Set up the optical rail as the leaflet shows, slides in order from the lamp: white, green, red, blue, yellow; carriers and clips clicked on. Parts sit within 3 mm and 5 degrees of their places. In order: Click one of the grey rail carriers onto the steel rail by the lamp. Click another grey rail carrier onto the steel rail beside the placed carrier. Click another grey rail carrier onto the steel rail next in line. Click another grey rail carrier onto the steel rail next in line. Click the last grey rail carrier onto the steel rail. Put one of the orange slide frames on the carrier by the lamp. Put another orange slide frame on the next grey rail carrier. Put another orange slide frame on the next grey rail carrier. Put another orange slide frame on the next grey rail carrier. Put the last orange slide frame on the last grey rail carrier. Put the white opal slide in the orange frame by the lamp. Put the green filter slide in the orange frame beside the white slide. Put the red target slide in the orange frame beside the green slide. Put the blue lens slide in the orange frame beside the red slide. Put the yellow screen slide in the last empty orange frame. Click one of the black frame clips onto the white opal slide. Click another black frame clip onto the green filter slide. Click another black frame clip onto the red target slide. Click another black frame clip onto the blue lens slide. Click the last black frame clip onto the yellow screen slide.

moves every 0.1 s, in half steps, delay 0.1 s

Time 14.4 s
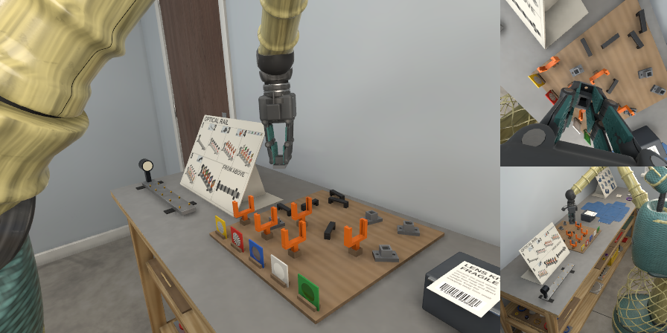C517 R512547441501600500594499467021e513429339

R420516571501512502500e462490586
R419522572501512502500e461494589
R420524573501512502500e458500588
R422526570503512501500e454504586
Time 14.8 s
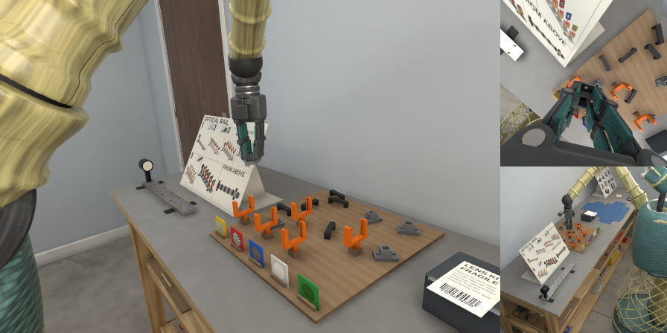C517 R495550456500600499591499459021e503428359

R422526570502512499500e453506584
R422524570502512499500
R421524572503512501500
R419524572501510502500
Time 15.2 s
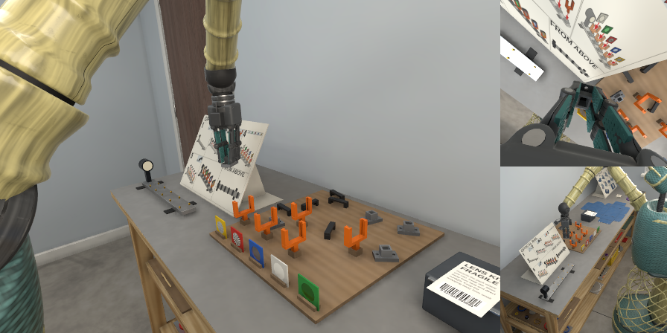C517 R478556472501600499587499450021e491429378

R422524570501510502500e450520577
R423524571502512499500e450524574
R423524571502512499500e445526573
R422524570503512501500
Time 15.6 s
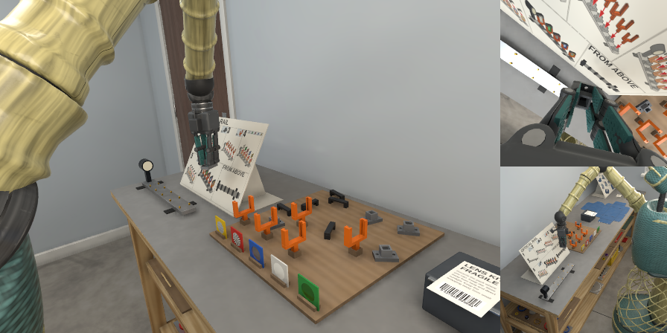C517 R460561488501600499582499443021e479434395

R420526571503512501500
R423524571500512500500
R423524571500512500500e444538564
R421524572503512501500e445542561
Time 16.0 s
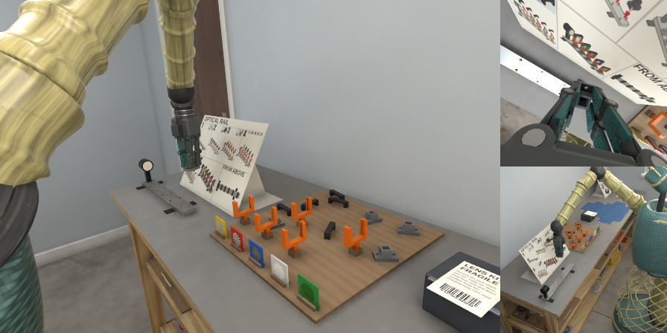C517 R443566503500600499577499436021e465441410

R422526570503512501500e439542558
R424524569502512499500e437546554
R422524570502510499500
R423524571503510501500
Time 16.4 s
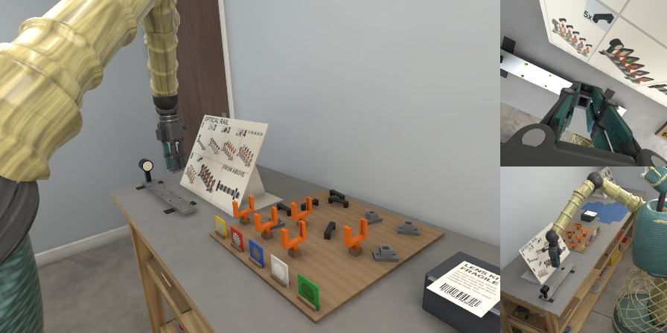C517 R425572519500600499571499429021e451452423

R424526569503512501500e441560550
R427526567502512499500e467574547
R432526562502512499500e489586545
R445526552503512501500e501582538
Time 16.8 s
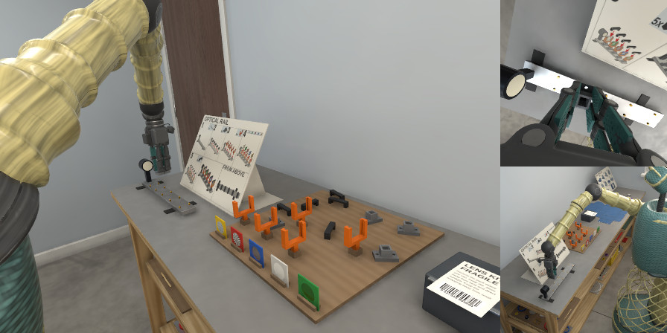C517 R408577534500600499564499423021e442468434

R460522539503510501500e495564528
R476516523503508501500e494540517
R488512511502506499500e499524510
R498508504e507514505
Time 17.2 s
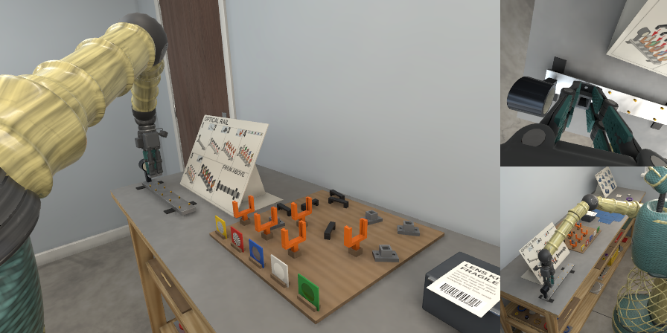C517 R400582541500600500558500419021e441479438

Re513510502
R502502499
hold
hold
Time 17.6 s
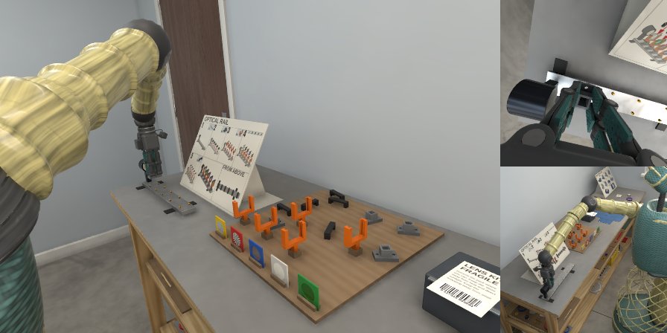C517 R400583542500600500558500418021e443480438

hold
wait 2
R499500498
R501500497
hold
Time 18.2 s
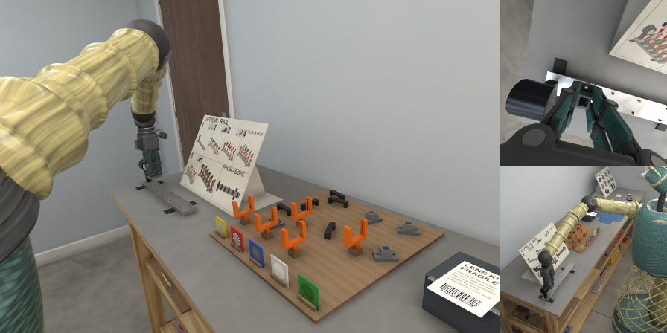C517 R400583541500600500558500419021e443480438

hold
hold
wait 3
R494512497499500503500
R489524493
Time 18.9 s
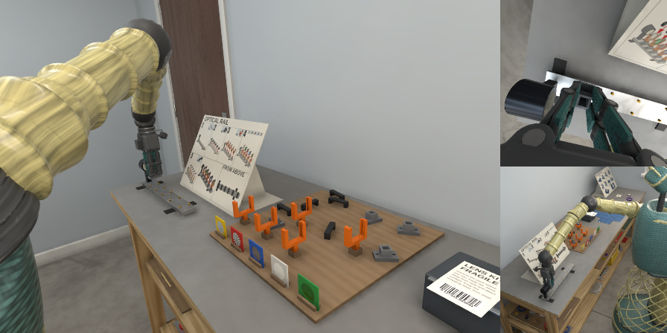C517 R400583541500600500558500418021e443481438

R492528493
R497520499
R500514500
R500512500
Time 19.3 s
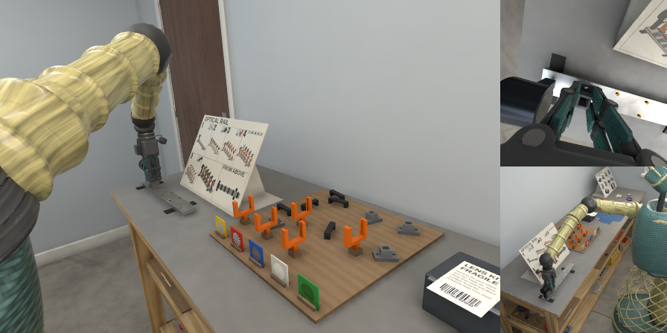C517 R399589540499600500558500419021e443483439

R499512498
R499512498
R500518500
R500522500
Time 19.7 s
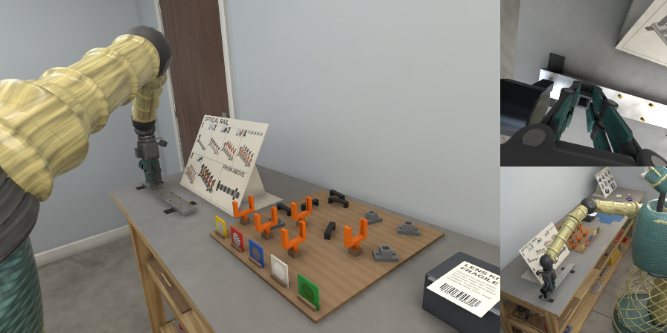C517 R399591540499600500558500419021e442484440

R500524500
hold
hold
R500508500
R500496500
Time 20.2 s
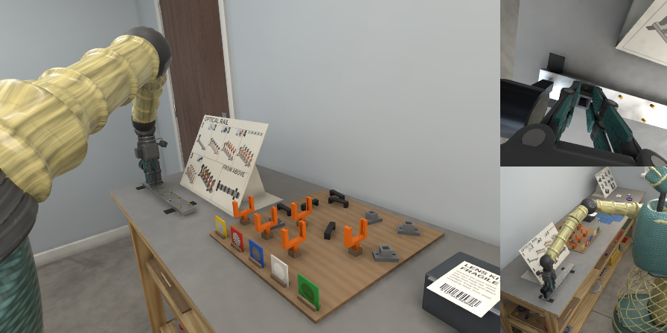C517 R399591540499600500558501419021e442484440

R500494500e506500499
R500492500
hold
hold
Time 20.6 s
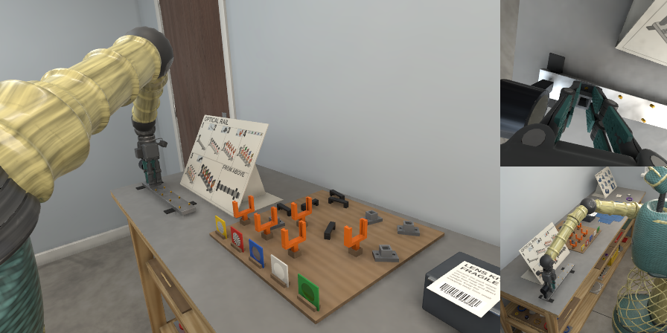C517 R399591540499600500558500418021e443484440

R500496500
R500498500500500500514
hold
hold
hold
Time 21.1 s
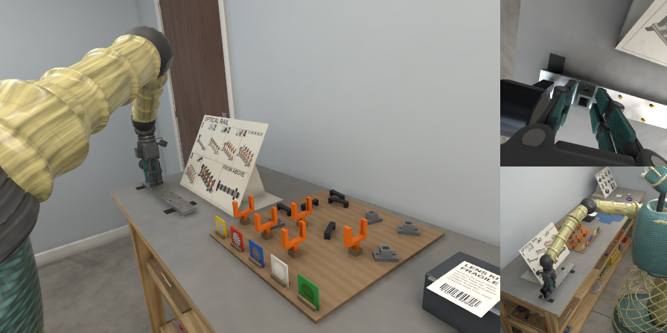C517 R399591540499600500558501418036e443484440

hold
hold
R500482500
R504464495500500500509
R521454476500502500500
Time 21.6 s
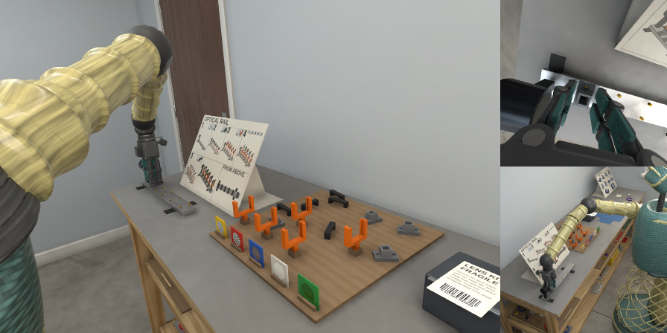C517 R399587540499600500558501418036e443481439

R542458456
R562466439500504500500e565436461
R572474429498504501500
R576480422498504501500
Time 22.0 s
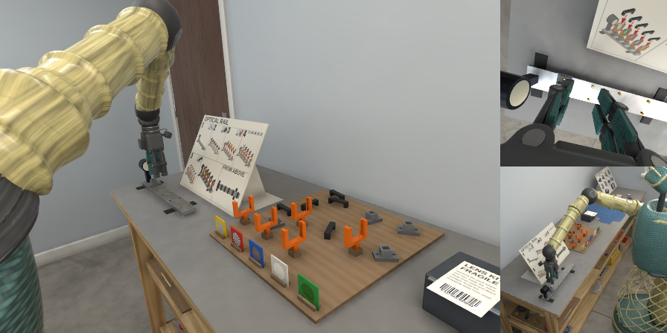C517 R411580528499600501556501417044e456467430

R576484422498504501500e569442447
R576486422497504499500e568450445
R577488422497504499500e565454445
R577490422498504501500e561454442
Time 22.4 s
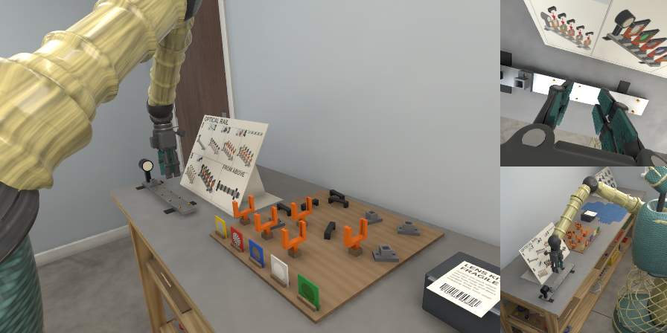C517 R428577511499600500553501415044e470455418

R577488422500504500500e559456439
R577488422499504498500e558462437
R576488422497504499500e555466439
R576488422497504499500e553468435
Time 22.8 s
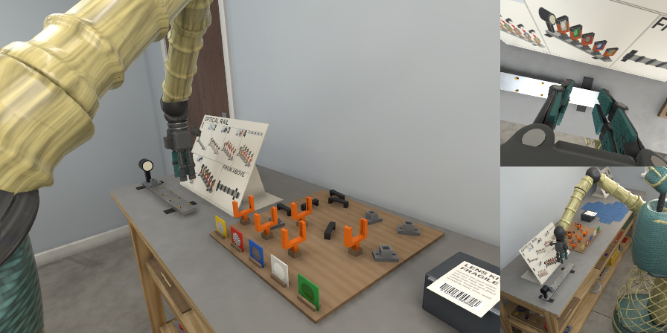C517 R445574494499600501551501414044e483445404

R576488422497504499500e553470431
R576488422498506501500e551474432
R576488422e549474428
R576490422497504499500e548478427
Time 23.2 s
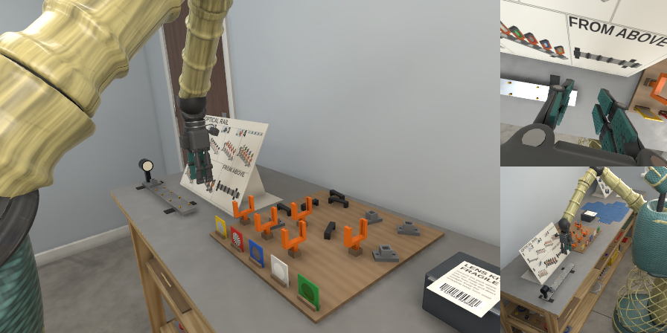C517 R462571476499600501548501412044e494439388

R574490423497504499500e547482425
R575488425499504498500e545482421
R577488424499504498500e544484420
R577488424497504499500e541488419
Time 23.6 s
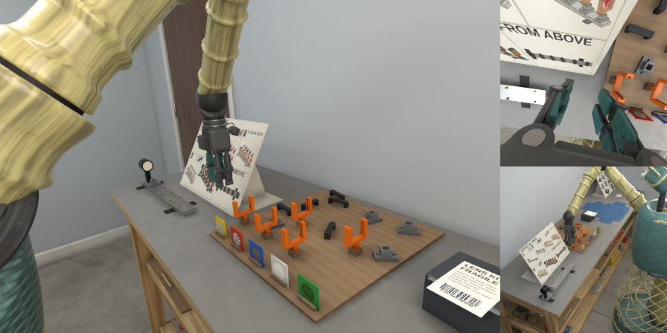C517 R478569459499600501545501411044e505435370

R580488429497504499500e541494419
R583488436500504500500e541500419
R588488441500504500500e540504420
R595488448499504498500e538510425
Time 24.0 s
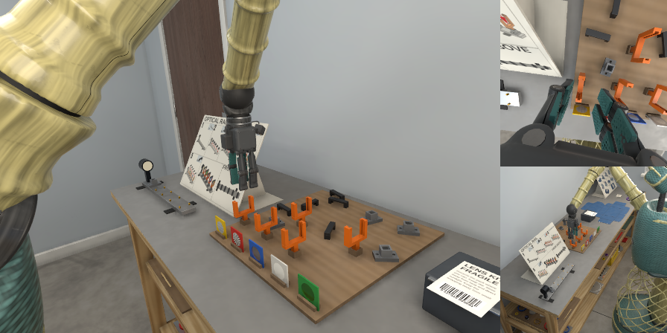C517 R497566445499600501542501409044e515435351

R598488458497504499500e536514434
R601488470497504499500e533518444
R603490478499504498500e531522453
R607490485499504498500e528524464
